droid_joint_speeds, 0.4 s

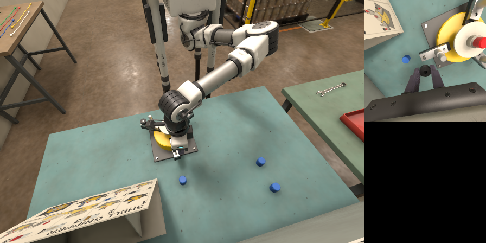R joints -28 109 95 99 72 83 -150, 720 -189 141, 0 1 -100, -99 14 0, 26. Torso joints 642. Base. Camera 998 -224 679, -58 10 -81, 24 97 -5

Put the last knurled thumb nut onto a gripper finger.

[0.08, -0.02, 0.07, 0.00, 0.02, -0.07, -0.29, 1.00, 0.000, 0.000, 0.000, 0.000]
